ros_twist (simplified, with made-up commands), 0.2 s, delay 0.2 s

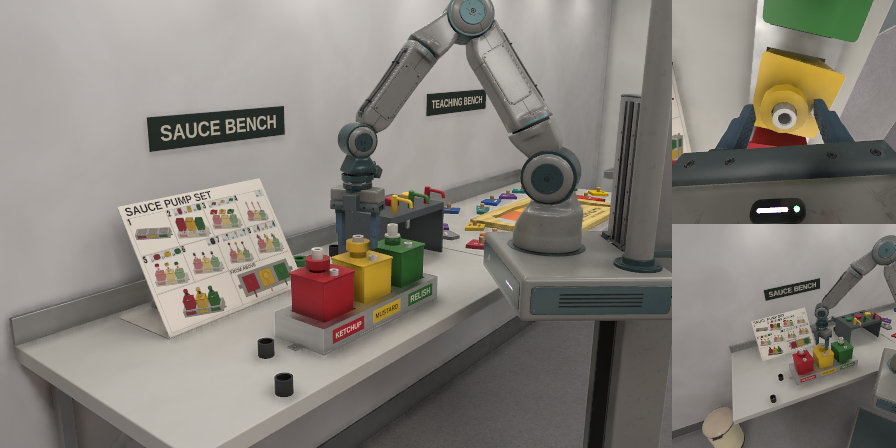R 479 10 174, 0 0 -100, -91 41 0, 66. Base. Camera 508 1374 564, 1 -97 -25, -100 -1 -1

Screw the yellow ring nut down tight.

twist: {linear: {x: 0.001, y: 0.000, z: 0.000}, angular: {x: 0.02, y: 0.01, z: 2.07}}
gripper: {position: 0.066}
cmd_vel: {linear: {x: 0.000, y: 0.000}, angular: {z: 0.00}}
